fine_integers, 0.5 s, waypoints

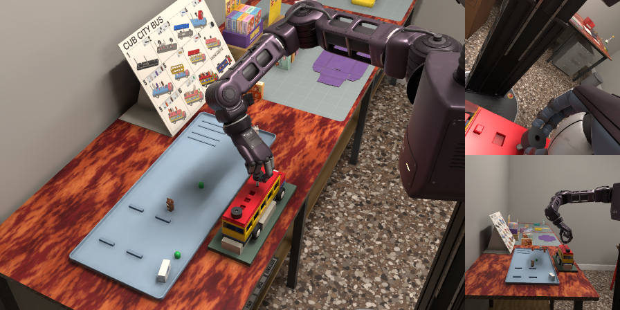R 398 -131 147, 0 0 -100, -80 60 0, 19, tips 13 22 104, 20 55 105, 6 54 105, -8 34 48, -18 34 43. Base. Camera 370 767 987, 7 -75 -66, -100 -10 0
39797,-13073,14660,-14016,28088,-16,1935,1275,2241,10415,2000,5473,10520,556,5398,10512,-811,3442,4759,-1799,3372,4338,0,0,0

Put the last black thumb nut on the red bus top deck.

39815,-13178,13591,-13988,28085,-19,470,1417,3426,10075,1902,4785,10338,531,4848,10323,-822,3411,4809,-1769,3376,4341,8,15,-2
